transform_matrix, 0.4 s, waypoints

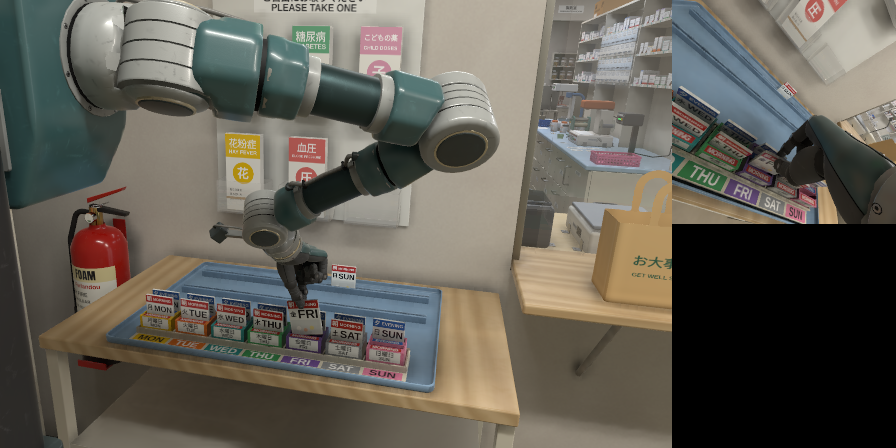R 380 -237 118, 7 -17 -98, 99 -12 9, 0, tips 16 39 124, 17 54 126, 7 45 63, -10 43 56, -22 42 51. Base. Camera -476 -450 527, 94 17 -28, 19 -98 3
matrix: 0.133 0.988 0.073 0.380 0.979 -0.120 -0.167 -0.237 -0.156 0.093 -0.983 0.118; gripper: 0.000; thumb: 0.016 0.039 0.124; index: 0.017 0.054 0.126; middle: 0.007 0.045 0.063; ring: -0.010 0.043 0.056; little: -0.022 0.042 0.051
base: 0.000 0.000 0.000

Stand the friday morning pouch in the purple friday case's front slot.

matrix: 0.132 0.989 0.071 0.380 0.989 -0.126 -0.078 -0.237 -0.068 0.081 -0.994 0.110; thumb: 0.017 0.049 0.120; index: 0.018 0.043 0.121; little: -0.021 0.042 0.051
